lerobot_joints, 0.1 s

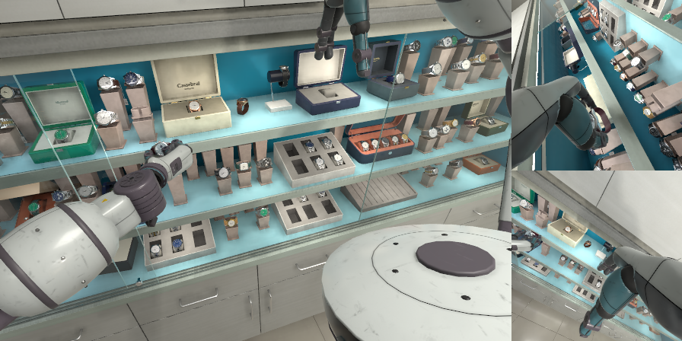R joints 161 36 -70 95 -78 115 -117, 497 -105 1638, 0 0 -100, 100 0 0, 119, tips 21 -14 152, 30 130 154, 6 130 155. L joints -24 108 64 128 26 -34 -5, 741 278 1380, 95 30 -8, -30 95 -4, 38, tips 22 -18 153, 21 -96 155, 9 -56 78. Torso joints 468. Camera 13 215 1768, 79 -23 -57, -30 -95 -4
{"right_j1.pos": 161.4, "right_j2.pos": 36.0, "right_j3.pos": -69.5, "right_j4.pos": 95.2, "right_j5.pos": -78.4, "right_j6.pos": 115.2, "right_j7.pos": -116.6, "right_grip.pos": 100, "right_thumb_x.pos": 21.3, "right_thumb_y.pos": -13.5, "right_thumb_z.pos": 151.9, "right_index_x.pos": 30.0, "right_index_y.pos": 129.5, "right_index_z.pos": 153.6, "right_middle_x.pos": 5.7, "right_middle_y.pos": 130.2, "right_middle_z.pos": 154.5, "left_j1.pos": -24.4, "left_j2.pos": 107.9, "left_j3.pos": 63.9, "left_j4.pos": 127.8, "left_j5.pos": 26.4, "left_j6.pos": -34.1, "left_j7.pos": -4.6, "left_grip.pos": 32, "left_thumb_x.pos": 22.1, "left_thumb_y.pos": -18.1, "left_thumb_z.pos": 153.2, "left_index_x.pos": 21.4, "left_index_y.pos": -96.0, "left_index_z.pos": 154.7, "left_middle_x.pos": 8.7, "left_middle_y.pos": -56.1, "left_middle_z.pos": 78.5, "t1.pos": 467.8}

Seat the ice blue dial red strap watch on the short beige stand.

{"right_j1.pos": 161.4, "right_j2.pos": 36.0, "right_j3.pos": -69.5, "right_j4.pos": 95.2, "right_j5.pos": -78.5, "right_j6.pos": 115.2, "right_j7.pos": -116.6, "right_grip.pos": 100, "right_thumb_x.pos": 21.2, "right_thumb_y.pos": -13.5, "right_thumb_z.pos": 151.9, "right_index_x.pos": 30.0, "right_index_y.pos": 129.5, "right_index_z.pos": 153.6, "right_middle_x.pos": 5.7, "right_middle_y.pos": 130.2, "right_middle_z.pos": 154.5, "left_j1.pos": -26.9, "left_j2.pos": 105.7, "left_j3.pos": 66.8, "left_j4.pos": 124.1, "left_j5.pos": 13.9, "left_j6.pos": -26.5, "left_j7.pos": -1.6, "left_grip.pos": 19, "left_thumb_x.pos": 22.7, "left_thumb_y.pos": -35.8, "left_thumb_z.pos": 151.2, "left_index_x.pos": 23.5, "left_index_y.pos": -79.3, "left_index_z.pos": 152.5, "left_middle_x.pos": 8.7, "left_middle_y.pos": -56.1, "left_middle_z.pos": 78.4, "t1.pos": 467.8}
